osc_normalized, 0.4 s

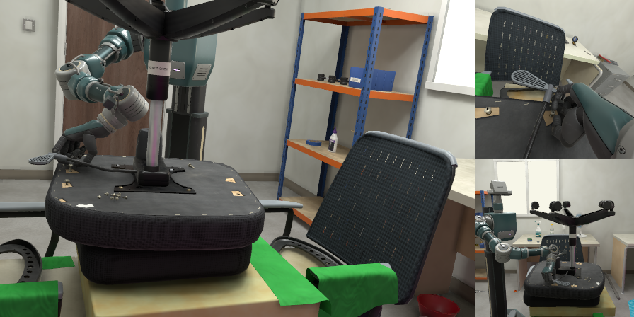R 601 63 825, 33 2 -94, 30 -95 9, 0, tips 11 36 105, 24 55 107, 6 44 74, -10 41 66, -21 40 59. Camera 1526 887 1144, -91 -37 -21, -40 91 11

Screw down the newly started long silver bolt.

[0.003, 0.002, -0.003, 0.000, 0.000, -0.001, 0.90, 0.045, -0.012, -0.001, -0.051, 0.015, -0.005, 0.000, 0.000, 0.000, 0.000, 0.000, 0.000, 0.000, 0.000, 0.000]
